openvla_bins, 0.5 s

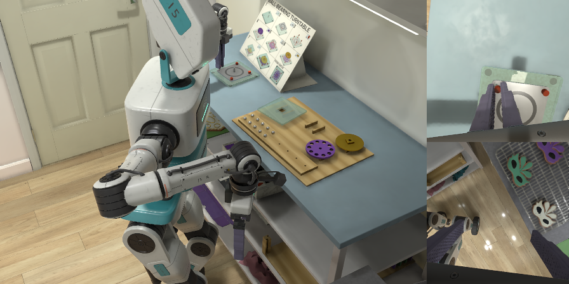R 76 240 1322, 2 79 61, -18 60 -78, 128. L 29 -356 2345, 1 79 61, 65 -47 60, 11. Base. Camera 1194, -2 -79 -61

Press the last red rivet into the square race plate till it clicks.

128 128 128 128 128 128 255 127 135 132 128 128 128 1 128 128 128
